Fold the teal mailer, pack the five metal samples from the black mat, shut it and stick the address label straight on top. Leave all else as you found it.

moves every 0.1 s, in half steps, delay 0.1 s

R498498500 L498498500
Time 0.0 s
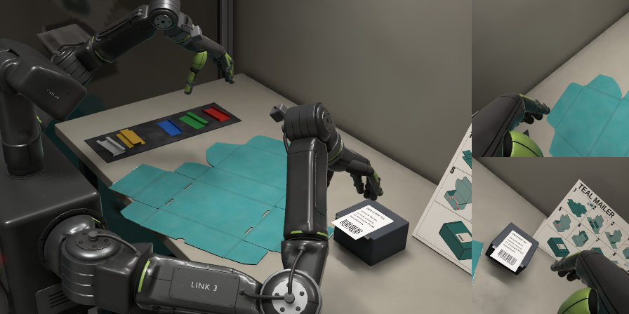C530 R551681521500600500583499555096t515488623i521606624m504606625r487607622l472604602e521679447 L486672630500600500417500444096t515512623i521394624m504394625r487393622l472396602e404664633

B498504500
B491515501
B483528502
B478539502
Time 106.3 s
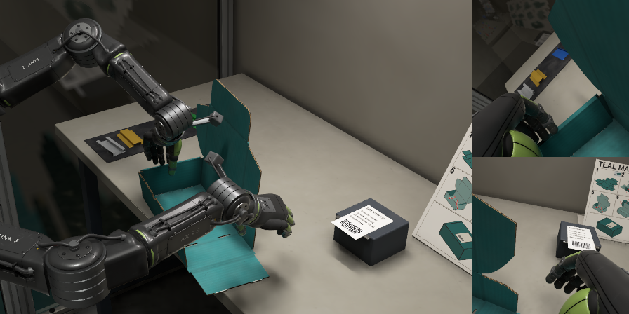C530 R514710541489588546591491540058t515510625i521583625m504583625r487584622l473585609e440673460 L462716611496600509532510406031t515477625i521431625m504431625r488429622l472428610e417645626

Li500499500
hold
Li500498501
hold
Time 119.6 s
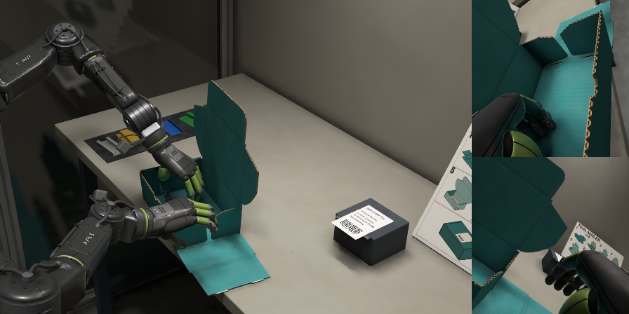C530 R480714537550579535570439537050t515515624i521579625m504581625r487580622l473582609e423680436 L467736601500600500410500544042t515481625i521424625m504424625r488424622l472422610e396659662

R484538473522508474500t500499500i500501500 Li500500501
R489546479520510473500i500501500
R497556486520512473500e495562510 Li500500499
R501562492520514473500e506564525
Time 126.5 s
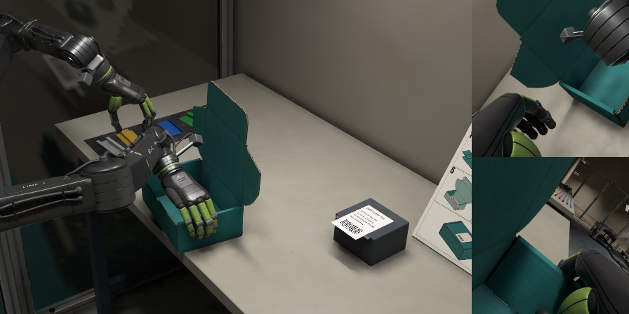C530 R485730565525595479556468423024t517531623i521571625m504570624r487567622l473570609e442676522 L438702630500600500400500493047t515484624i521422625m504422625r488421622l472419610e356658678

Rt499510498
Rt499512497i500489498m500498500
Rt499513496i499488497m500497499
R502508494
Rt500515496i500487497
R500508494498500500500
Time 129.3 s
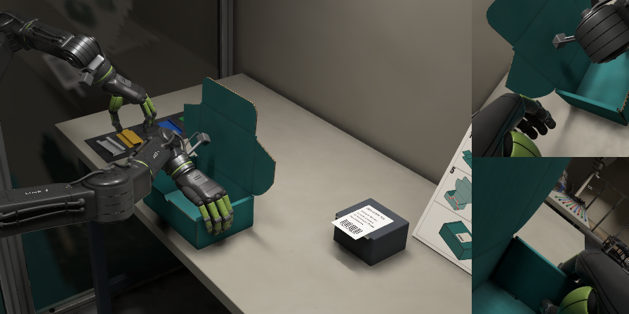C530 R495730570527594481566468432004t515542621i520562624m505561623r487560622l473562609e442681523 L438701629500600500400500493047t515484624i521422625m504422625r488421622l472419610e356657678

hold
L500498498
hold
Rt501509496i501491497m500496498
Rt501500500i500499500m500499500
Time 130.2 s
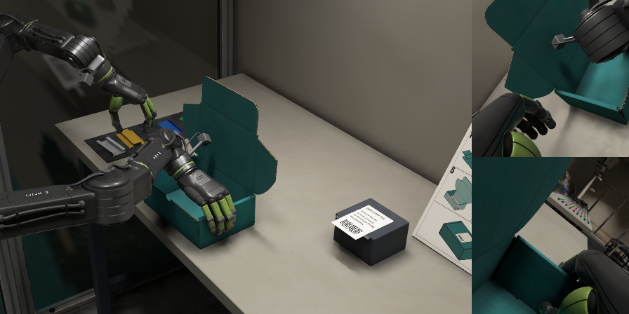C530 R496731570527594481567468433011t515539622i519565624m504564624r487563622l473565609e441683524 L438702629500600500400500493047t515484624i521422625m504422625r488421622l472419610e356658678

Rm500499500
hold
Ri500497500
Ri500496500
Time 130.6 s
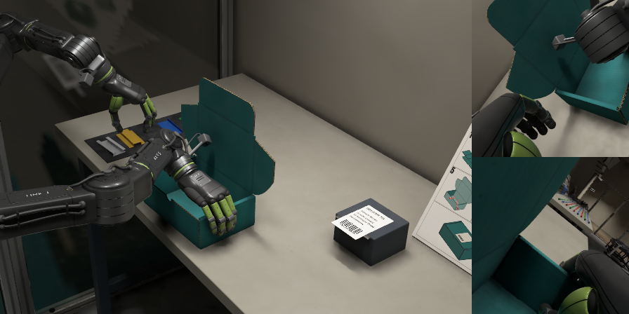C530 R496731570527594481567467433012t515538622i519566624m504563624r487564622l473566609e442683524 L438701629500600500400500493047t515484624i521422625m504422625r488421622l472419610e356658678

hold
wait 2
R498496496
Rt500501500
Ri501499500
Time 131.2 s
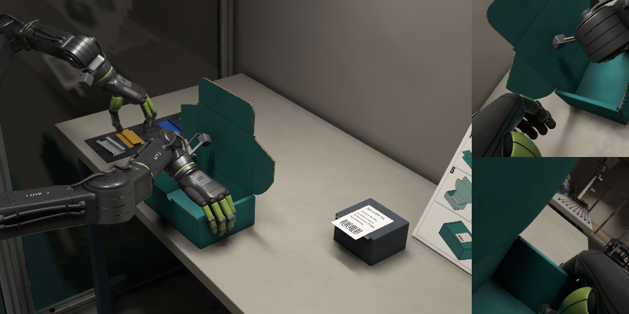C530 R496731570527594482567467433011t515537622i519563624m504563624r487564622l473566609e442683523 L438701629500600500400500493047t515484624i521422625m504422625r488421622l472419610e356658678

R498498498
hold
R498496498502500502500t500494501i500503500m500504501r500507500l500506500
R496478494507504513500t500489502i501506500m500505501
R495458492512508525500t500488502i501506500m500505501l500505500
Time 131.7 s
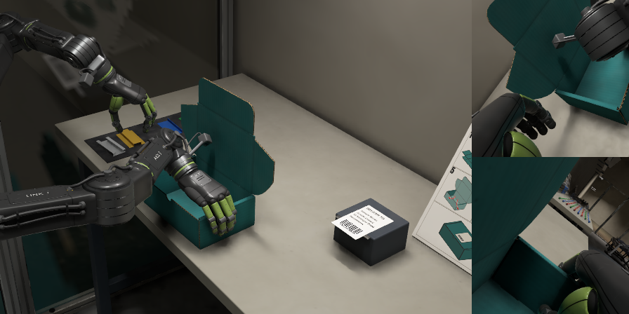C530 R495729570523596483567472432019t515532623i520565624m504566624r487569622l473570609e442682522 L438702629500600500400500493047t515484624i521422625m504422625r488421622l472419610e356658678

R495444492514508527500i501504501m500503501
R492438495512506523500i500502501
R485438509509504515500e495454512
R478446520503502508500m500501500e488454525
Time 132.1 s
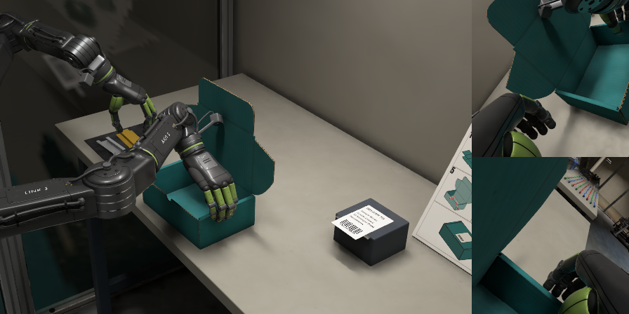C530 R494719569507599491567489427030t515525624i521570625m504569625r487571622l473572609e443676521 L438701629500600500400500493047t515484624i521422625m504422625r488421622l472419610e356658678

R483478517e490478521
R492514505
R498528498
R500528496502500500500
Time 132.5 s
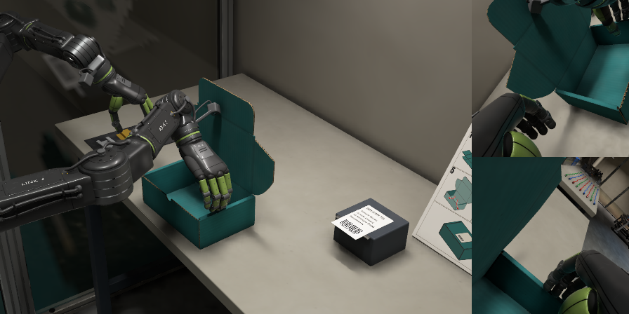C530 R491716572506599491567490426030t515524624i521569625m504570625r487571622l473572609e441672524 L438701629500600500400500493047t515484624i521422625m504422625r488421622l472419610e356658678

R498528498
hold
Ri501502501
hold
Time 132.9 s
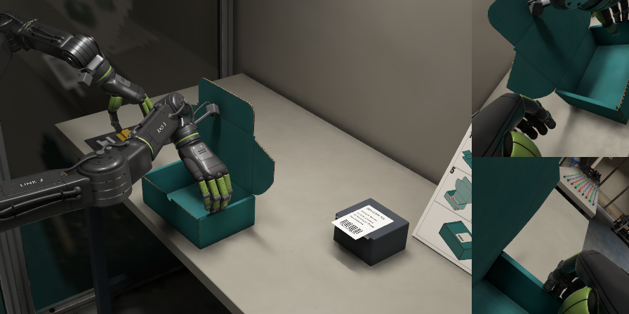C530 R491716572507599492567489426030t515524624i521569625m504569625r487571622l473572609e441672524 L438701629500600500400500493047t515484624i521422625m504422625r488421622l472419610e356658678

Rm499501501
Ri500503501
R498504500t500497500i500505501m499504501r500502500l500502500
R496464504502500506500i500506501m500505501
R496446504i501505501m500504501
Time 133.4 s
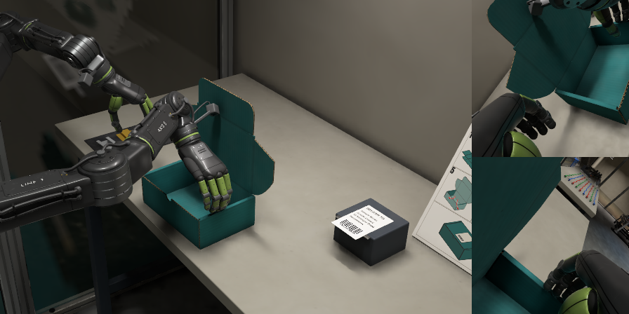C530 R491715573505599492567490427034t515523624i521572625m503572625r487572622l473573609e441672524 L438702629500600500400500493047t515484624i521422625m504422625r488421622l472419610e356658678

R494462500i500500501m501500500
Ri500498500
hold
R500496498
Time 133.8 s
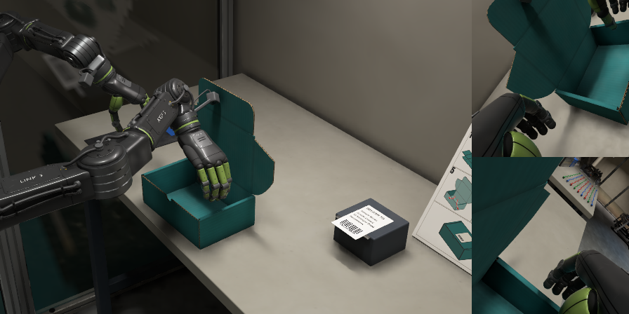C530 R490709573505600492567491426036t515522624i521572626m504573626r487573622l473574609e441668525 L438701629500600500400500493047t515484624i521422625m504422625r488421622l472419610e356658678

Rm500499500
hold
Lt500502501i500499501
Lt500507502i499492502m500509497r500506498l501501500
Lt500516501i497483501m500526480r500523488l503516497
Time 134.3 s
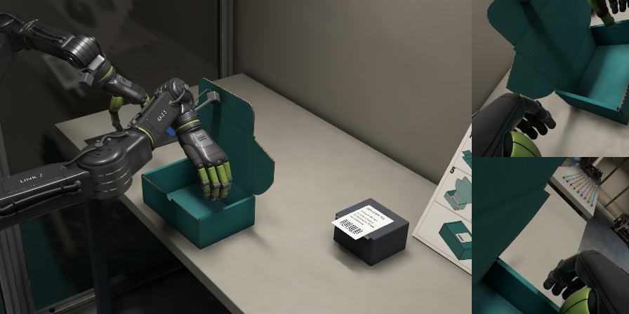C530 R490709573504600492567491426036t515521624i521572626m504572626r487573622l473574609e440668525 L438701629500600500400500493048t515485624i521421626m504422625r488421622l472419610e356658678

Lt500522499i495481499m501531461r502537465l506536483
Lt500520497i495482496m502521458r503530456l506538461
Li497490497m501507473r502512462l504521457
Ll500505471
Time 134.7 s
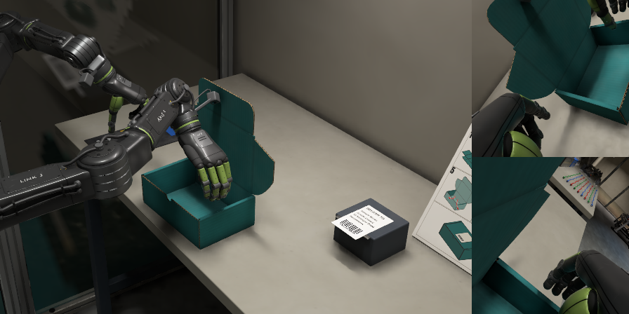C530 R490709573505600492567491426036t515521624i521572626m504572626r487573622l473574609e440668525 L438701629500600500400500493065t515507624i516399625m506455586r490459587l478457590e356658678

Lm500500496l500499489
Lr500500498l500499497
R499496490500492500500t500501500i500498500m500499500r500498499l499499500e505490484 Lt500486502i500514502r500500498l501500498
R504492468502468502500t501506499i500496499m500498499e521470431 Lt500483499i500517499l500500499
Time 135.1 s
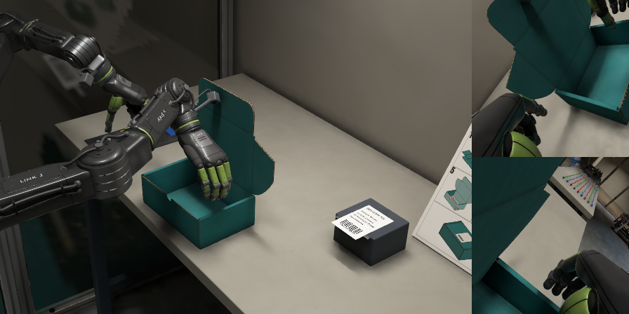C530 R490709573505600492567491426036t515521624i521572626m504572626r487573622l473574609e441668525 L438701629500600500400500493072t515512623i515394624m506456575r490460567l479461561e356658678

R508488446502446504500t500501500i500498500m500499500r500498500l500499500e530470388 Lt500484496i500514496
R507488436502438506500t500505499i500497499m500498499e525482376 Lt500488488i500513484
R506488440504436506500t500499500i499500500m499500500e515492379 Lt501489489i500508491
R508484442504436506500i500501500e505496382 Lt501491499i501508498m500500498r500500499l501500499
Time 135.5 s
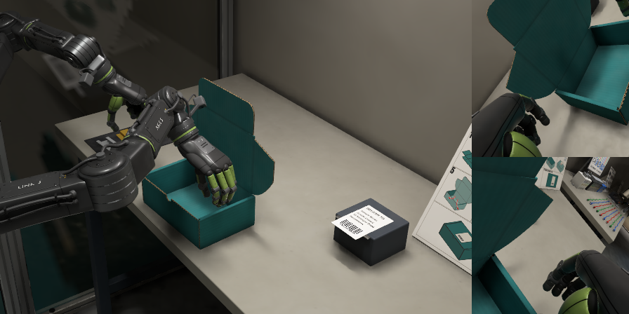C530 R492707564505600494588493454030t515525624i521569625m504570625r487571622l473573609e446663504 L438701629500600500400500493040t515491618i515416618m506456574r490460566l478461560e356658678

R508484442504436506500t500498501e498508388 Lt500499496i500501495m500501500r499500500l501500500
R506486444504438506500e492520395 Lt500497496i500502498r499500500
R506488442504438506500e483520399 L498496496t499503496i499496498m500500501r500500501
R503488438504442504500 L494492494500498500500t500499499i500501499r501500500
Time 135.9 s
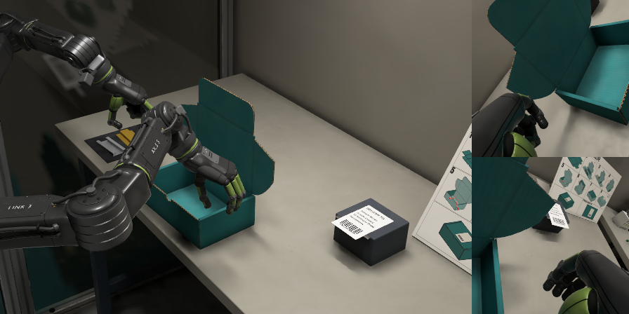C530 R494704551502600498600498506031t515524624i521570625m503570625r487570622l473573609e444666474 L438702629500600500400500493029t516484611i515422611m506457574r489460566l479461560e356658678

R493486435502448504500t500497500i500503500m501502500r500503500l500502500 L487484489500496500500t500503500i500499498
R475490428502460504500 L472472478500492500500t500498500i500502500
R458492423502472502500t500498500m500502500r500502500 L460460469500486500500t500501498i500499499
R446494418500480500500 L455452463502484500500t500499500i500502499
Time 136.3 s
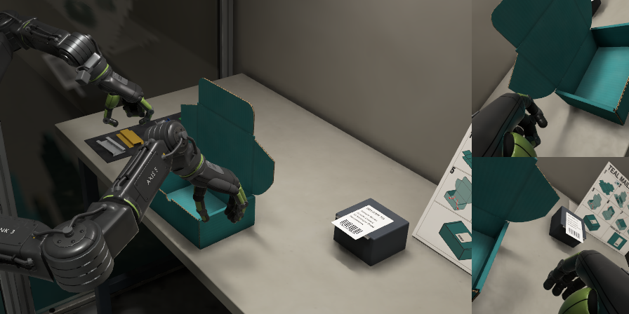C530 R491702536500600500592500540036t515521624i521572625m504572625r487573622l473575609e437669454 L434697626500600500401500488031t515485610i515422610m506456574r491460566l479461560e356655677

R442496416500484500500 L451448458500484502500t500495499i501505498m500500497r499500498l500500498
R440496415500484502500 L451448456500482502500t500500499i500499500m501500500r499500500l499500500e503448482
R440496415500484502500 L451448458500482500500t500498499i500501500m500500499r500500499l500500499e502442476
R440496415500486502500 L449448458500482500500t501503498i500497499m500500502r500500501l500500501e506448476
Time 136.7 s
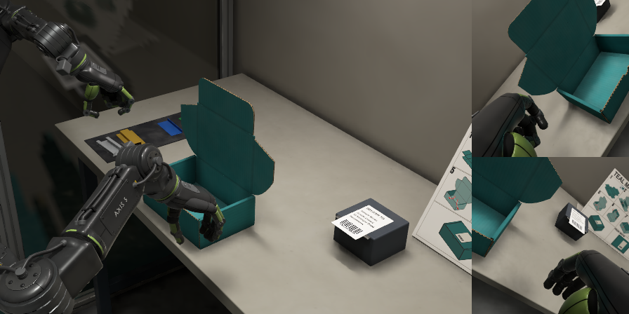C530 R480701520501600500586499551036t515521624i521573625m504573625r487573622l473575609e427671440 L425688618500600500403500477027t515482609i516425609m506456573r490460565l479461559e356648675

R447494428500488502500 L455454463500486502500i500498499m500500501e514462479
R471496462 L475474480500492502500t500502499e511480487
R493498491500498502500 L494492496
hold
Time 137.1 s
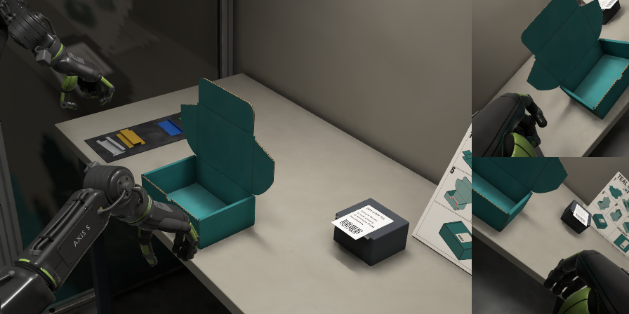C530 R469700505501600500582499558036t515521624i521573625m504573625r487573622l473575609e413673428 L416679611501600500406501467031t516485607i516422608m506456574r490460566l478461560e358640671

hold
hold
L498498500
B505498501
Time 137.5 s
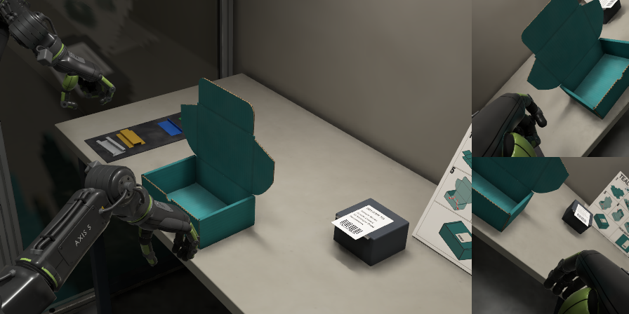C530 R470701505500600500581500558036t515521624i521573625m504573625r487573622l473575609e413673428 L417679611500600500406500467031t516485607i516421608m506456574r490460566l478461560e358640671

B516494504
B529489507
B541484509
B550480511
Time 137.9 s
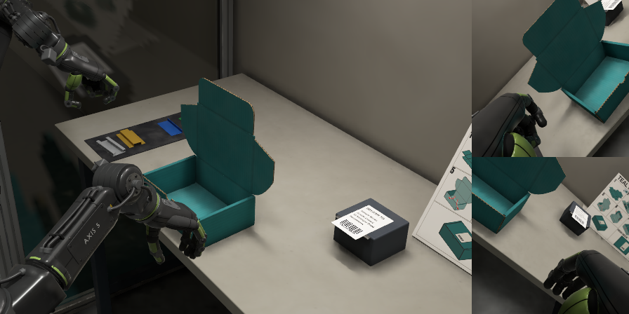C530 R476700506501600500581499559036t515521624i521573625m504573625r487573622l473575609e421673427 L421678611501600500406501466031t516485607i516421608m506456574r490460566l478461560e363640669

B554479513
B553480513
B548482511
B539485509
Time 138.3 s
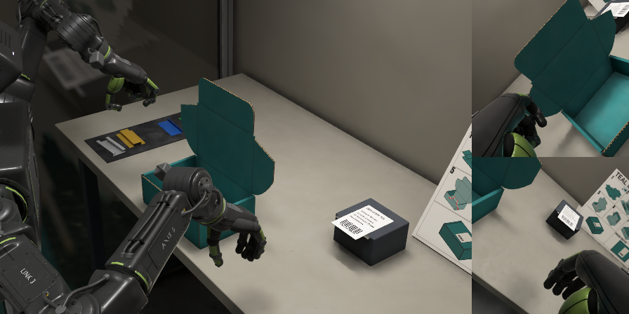C530 R506701506500600500578500562036t515521624i521573625m504573625r487573622l473575609e456673426 L448679609500600500408500462031t516485607i516421608m506456574r490460566l478461560e387640665

B528489507
B514494504
hold
hold
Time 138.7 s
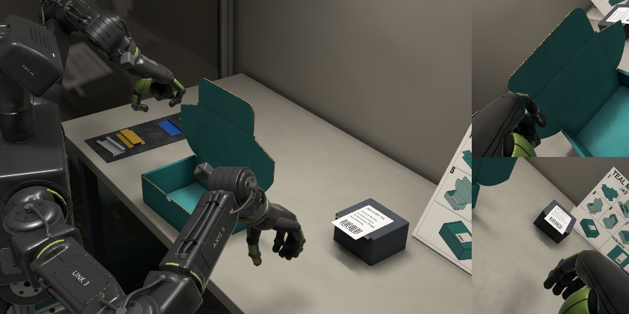C530 R518701507500600500577500564036t515521624i521573625m504573625r487573622l473575609e466673425 L458679608500600500408500460031t516485607i516421608m506456574r490460566l478461560e393640664

hold
hold
hold
hold
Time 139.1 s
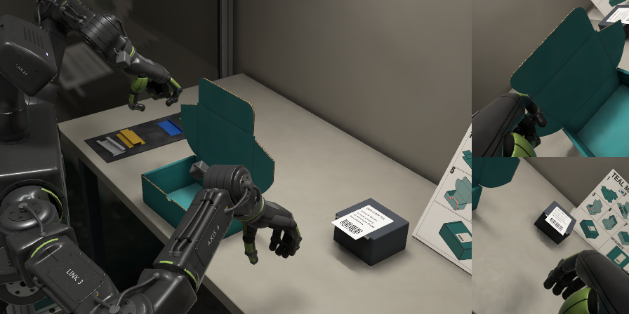C530 R516700507500600500577500564036t515521624i521573625m504573625r487573622l473575609e465673425 L456679609500600500408500460031t516485607i516421608m506456574r490460566l478461560e393640664

hold
hold
L489514537500498500500
L483530573500494500500
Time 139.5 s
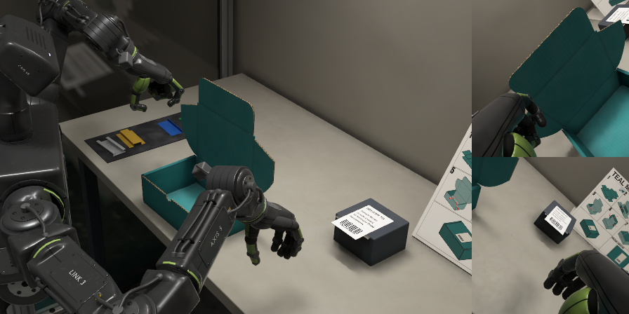C530 R517701507500600500577500564036t515521624i521573625m504573625r487573622l473575609e465673425 L456679609500600500408500460031t516485607i516421608m506456574r490460566l478461560e392643665

L482530577
L485522563500496500500
L488518555
L488516551502496500500
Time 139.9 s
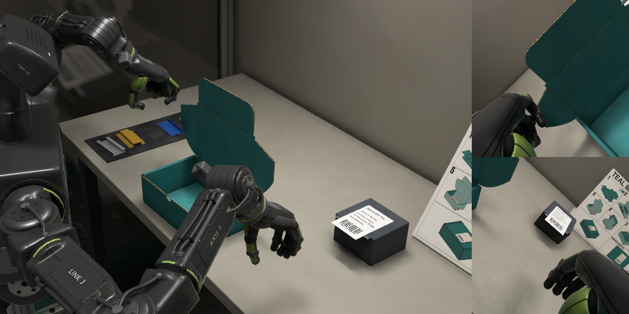C530 R517700507500600500577500564036t515521624i521573625m504573625r487573622l473575609e465673425 L453685623500600499410500457031t516485607i516421608m506456574r490460566l478461560e384656670

L482516551502496500500
L476518552
L472518552500496500500
L472516550
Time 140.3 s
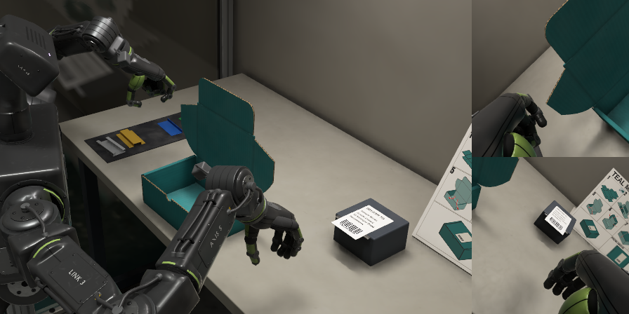C530 R517701507500600500577500564036t515521624i521573625m504573625r487573622l473575609e465673425 L449690636500600500411500455031t516485607i516421608m506456574r490460566l478461560e373674671

L469516546502496500500
L467518542502496500500
L465520540500496500500
L463522541500496500500
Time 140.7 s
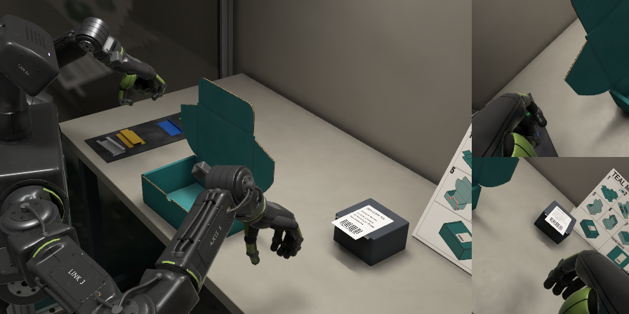C530 R517700507500600500577500564036t515521624i521573625m504573625r487573622l473575609e465673425 L443693645500600500412500453031t516485607i516421608m506456574r490460566l478461560e366684670

L454532549502494500500e448562466
L446544556502492500500e429568453
L442554554500490500500e426562440
L446558546500488500500
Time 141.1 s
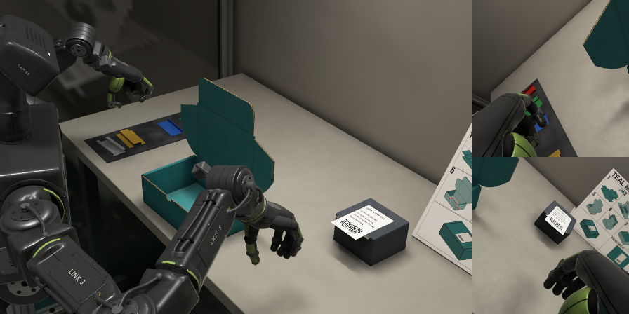C530 R517701507500600500577500564036t515521624i521573625m504573625r487573622l473575609e465673425 L431702658500600500415500448031t516485607i516421608m506456574r490460566l478461560e350702658

L451558539502488502500
L453558535502488502500
L457558539500488500500e459548435
L463554541500490500500e472542444
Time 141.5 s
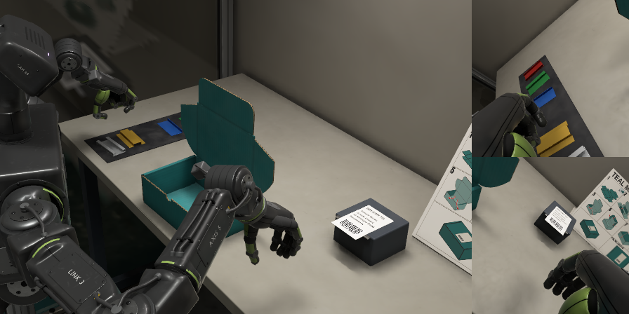C530 R516700507500600500577500564036t515521624i521573625m504573625r487573622l473575609e465673425 L420715666500600500420500440031t516485607i516421608m506456574r490460566l478461560e339713644

L478532526
L493510508502498500500
hold
hold
